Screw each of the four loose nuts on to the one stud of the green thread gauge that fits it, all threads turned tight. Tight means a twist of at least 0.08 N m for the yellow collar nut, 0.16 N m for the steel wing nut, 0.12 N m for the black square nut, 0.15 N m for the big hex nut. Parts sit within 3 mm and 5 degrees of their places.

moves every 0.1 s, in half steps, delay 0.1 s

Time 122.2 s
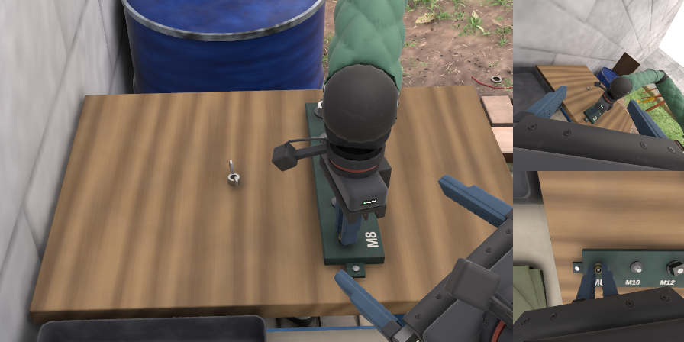C542 R527674410500600500493500600012e560587528 L528609353452523585575461553110e623688256

R502496500500608500500e494494487
R502496500500606500500
R502496500500610500500e493492485
R502496500502610500500
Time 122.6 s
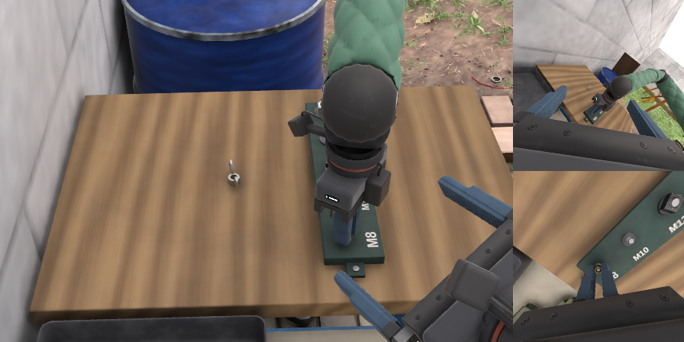C542 R527674410500600499568500574012e560585528 L528609353452523585575461553110e624688256

R502498500502608500500e493492485
R502498500500608500500
R502498500500610500500e493494485
R502498500500606500500
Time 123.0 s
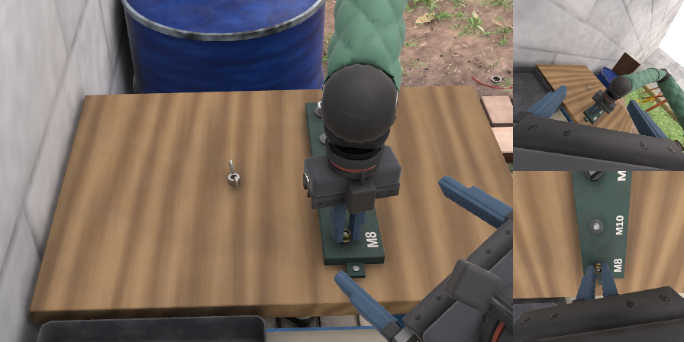C542 R527674410500600500600500493012e560583527 L528609353452523585575461553110e623688256

R502498500500610500500e493492483
R502496500500610500500
R502496500500610500500e495488485
R502496500500610500500
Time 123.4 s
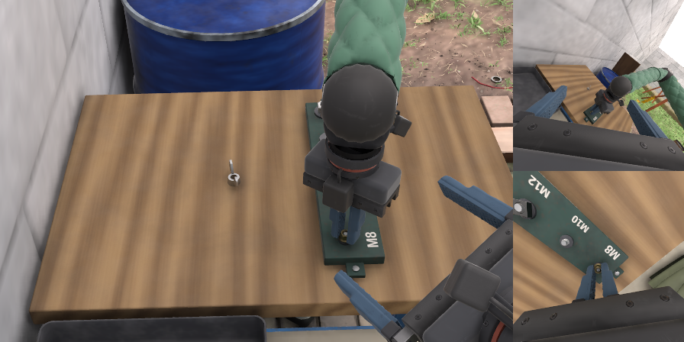C542 R527674410500600499570500429012e561580526 L528609353452523585575461553110e623688256

R502496500500606500500e493492485
R502496500500602500500
R504496499500580500500
R504496499500554500511e494496487
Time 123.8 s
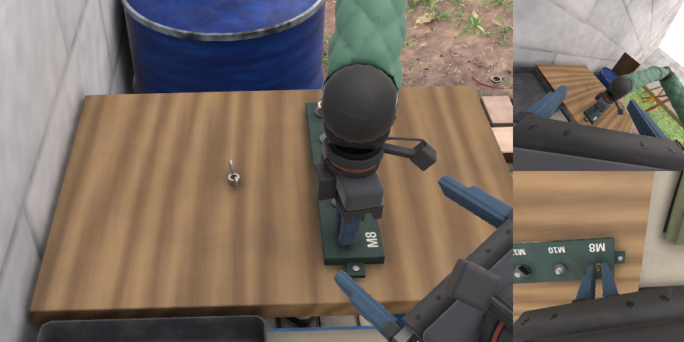C542 R527674410500600500506500400012e561578525 L528609353452523585575461553110e623688256

R504496499500526500500
hold
R502498500
R502498500500492500500
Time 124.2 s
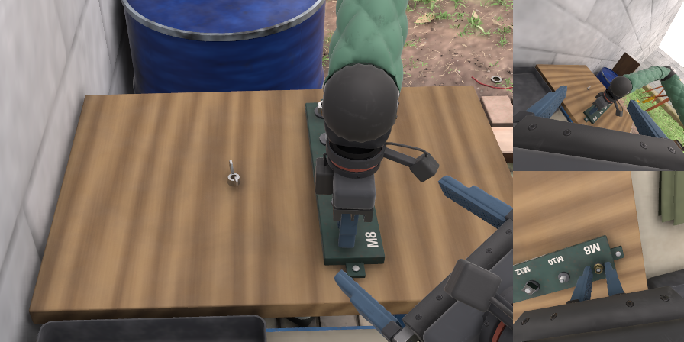C542 R527674410500600500495500400023e561576525 L528609353452523585575461553110e623688256

R502498500500456500500
R502498500500414500500e490518492
R502498498500394500500
R502496498500394500500e491516494
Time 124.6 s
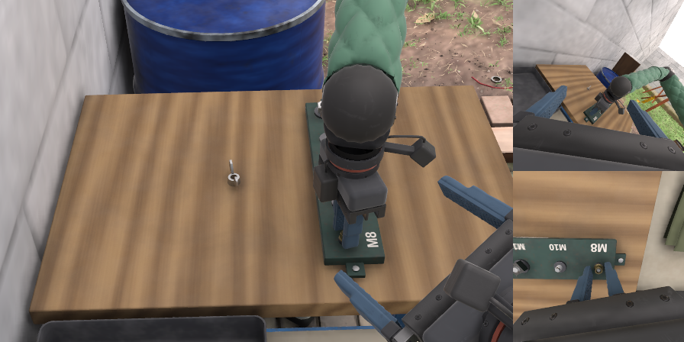C542 R527674410500600499554499416023e561579526 L528609353452523585575461553110e623688256

R502496500500392500500
R502496500500390500500e491518494
R502498500500392500500
R502496500500392502500e493514493
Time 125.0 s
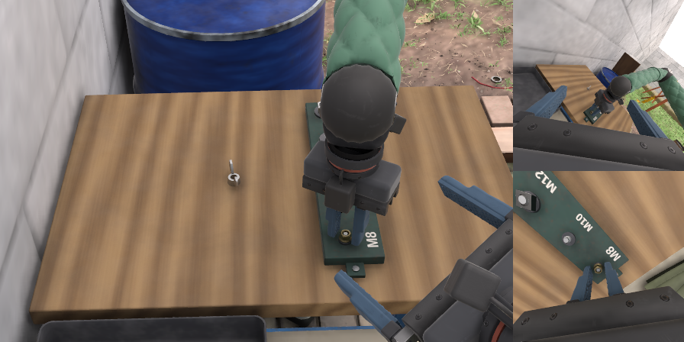C542 R527674410501600500598499480023e560582527 L528609353452523585575461553110e623688256

R502498500500390502500
R502496500500390500500e493512495
R502498500500392500500
R502498500500392500500e490516492
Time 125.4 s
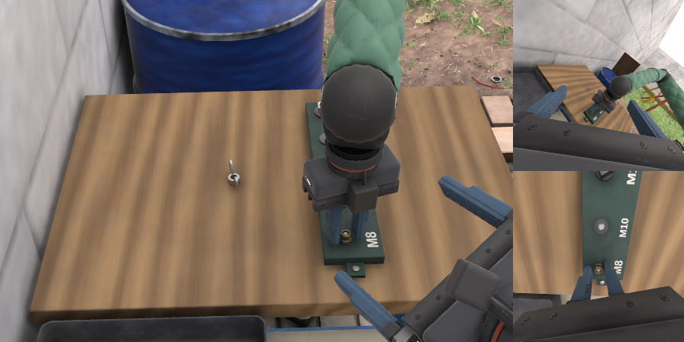C542 R527674410500600500582500557023e560584527 L528609353452523585575461553110e623688256

R504498499500390500500
R502494500500390500500e493512493
R504498499500390500500
R502498498500394502500e493512493
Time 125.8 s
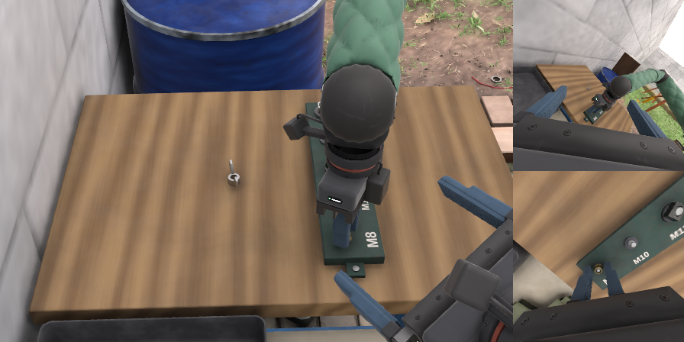C542 R527674410501600500523500597023e560586528 L528609353452523585575461553110e623688256

R502498500500394502500
R502494500500392500500e493510493
R502496500500392500500
R502498500500394500500e493512493
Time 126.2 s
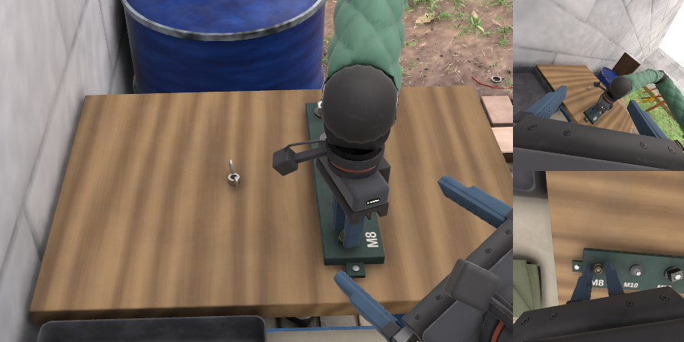C542 R527673410500600500447500585023e560588528 L528609353452523585575461553110e623688256

R504500499500418500500
R502496498500450500500
R502496500500474500500
hold
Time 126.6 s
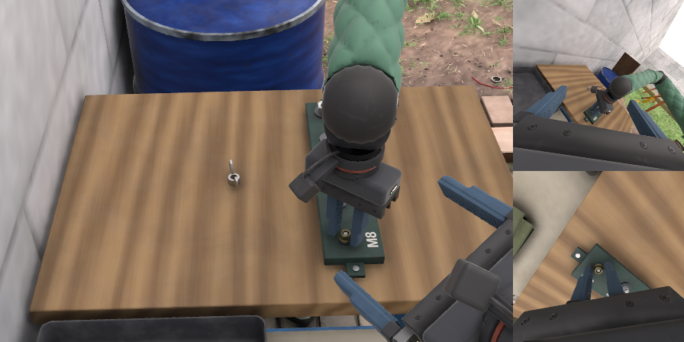C542 R527674410500600500416500555023e560590529 L528609353452523585575461553110e623688256

hold
R502496500500502500477
hold
hold
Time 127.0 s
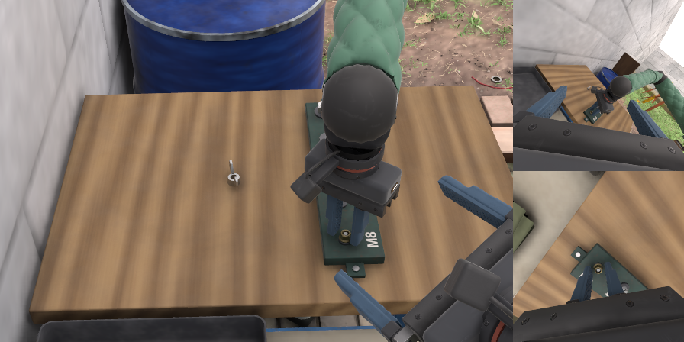C542 R527674410500600500416500555013e560590529 L528609353452523585575461553110e623688256

R502498500
hold
hold
R502498500500546500500e494496487
R502498500500592500500
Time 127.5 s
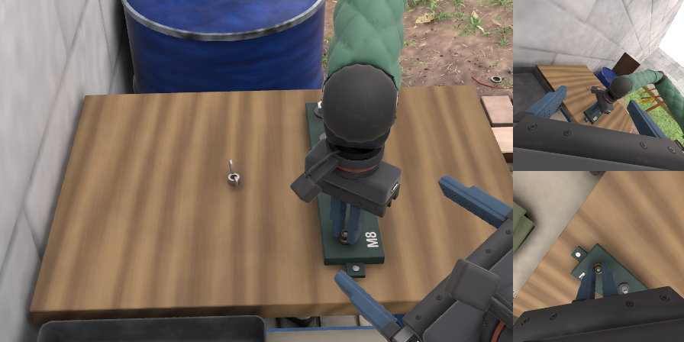C542 R527674410500600500424500566012e560589529 L528609353452523585575461553110e623688256

R502498500500608502500e494494487
R502498500500612502500
R502498500500612500500e493494485
R502498500500612500500
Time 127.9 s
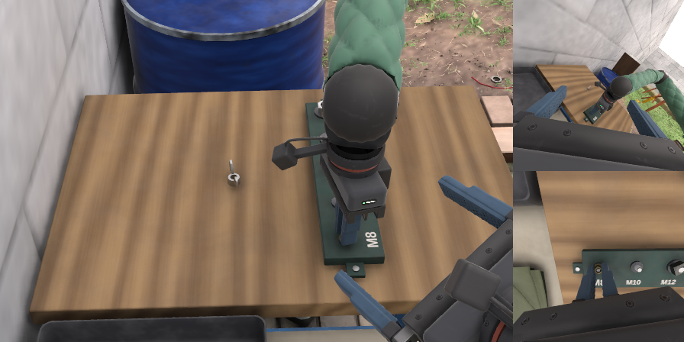C542 R527674410500600500495500600012e560587528 L528609353452523585575461553110e623688256

R502498500502614500500e491496485
R502498500500612500500e493490485
R502498500500612500500
R502498500500612500500e494496487
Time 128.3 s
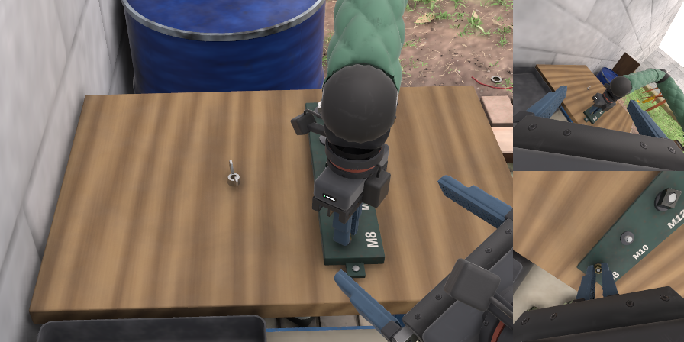C542 R527674410500600500571500570012e560585528 L528609353452523585575461553110e623688256

R502498500500612500500
R502498500500612500500e493494485
R502498500500610500500
R502498500500612500500e493492485
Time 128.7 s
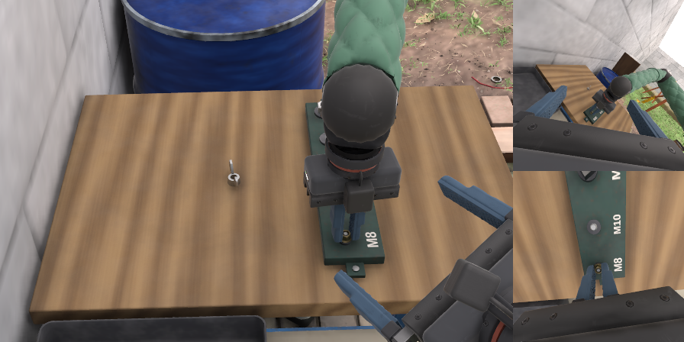C542 R527674410500600500600500495012e560583527 L528609353452523585575461553110e623688256

R502498500500612500500
R502498500500614500500e493492483
R502498500500612500500
R502498500500612500500e493492483
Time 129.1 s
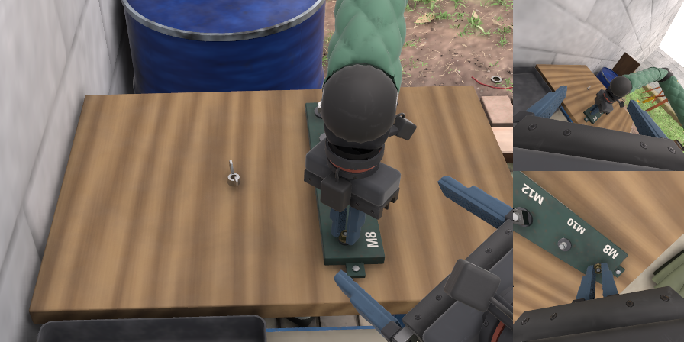C542 R527674410500600500564500423012e561580526 L528609353452523585575461553110e623688256

R502498500500614500500
R502498500500610500500e495486483
R502498500500612500500
R502498500500608500500
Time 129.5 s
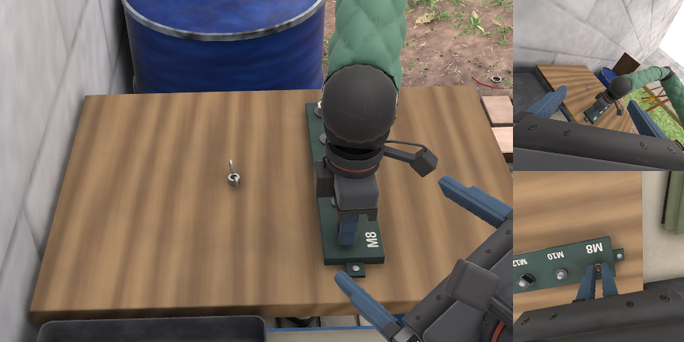C542 R527674410500600500485500401012e561577525 L528609353452523585575461553110e623688256

R502498500500588500500e493492485
R502498500500570500500
R502498500500562500500
R502498500500566500500e493496485
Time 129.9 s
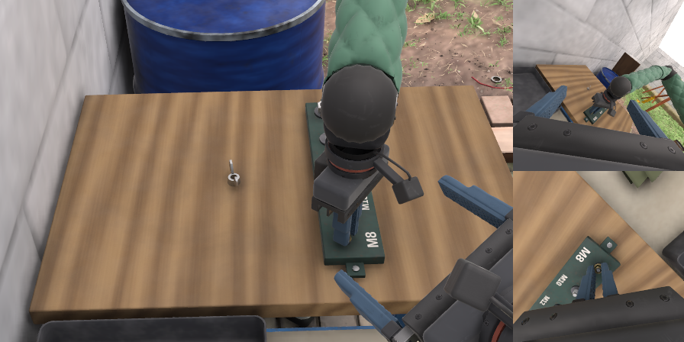C542 R527674410500600500433500425012e561575524 L528609353452523585575461553110e623688256

R502498500500560500500
R502498500500548502500
R502498500500536502500
R502498500500526500500
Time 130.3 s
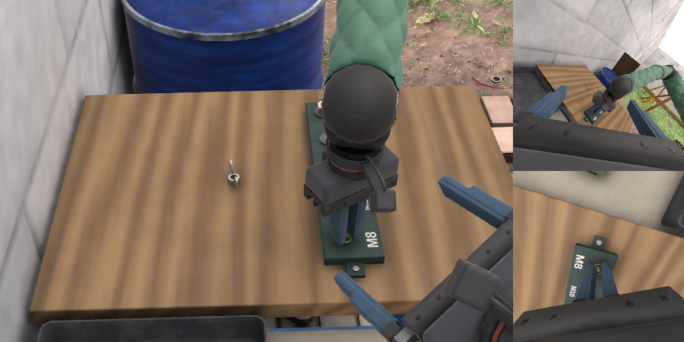C542 R527674410500600500411500454012e562573523 L528609353452523585575461553110e623688256

R502498500500514500500
hold
hold
R502498498500502500511
hold
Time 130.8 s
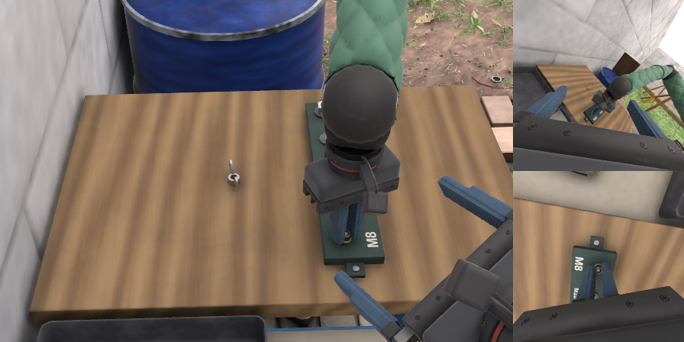C542 R527674410500600500409500459012e561573523 L528609353452523585575461553110e623688256

hold
R502496500
R502492500
R502476502e499492492
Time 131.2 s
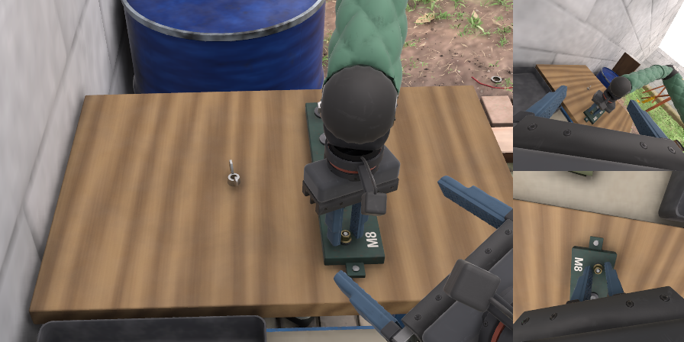C542 R527674410500600500408500460023e561573523 L528609353452523585575461553110e623688256

R501458504500494502500
R493454507501470506500
R484462515502442510513
R474470525502428514500e511502518
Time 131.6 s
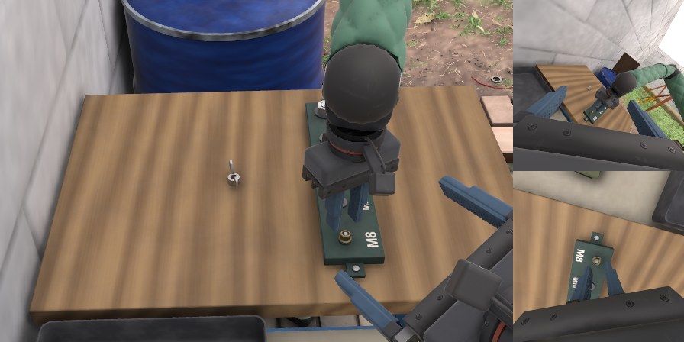C542 R525666412496600500419497441029e564571527 L528609353452523585575461553110e623688256

R469478530505426515500
R468484528507426515500
R474492525509426515500e505514515
R472494525511424514500e506508513
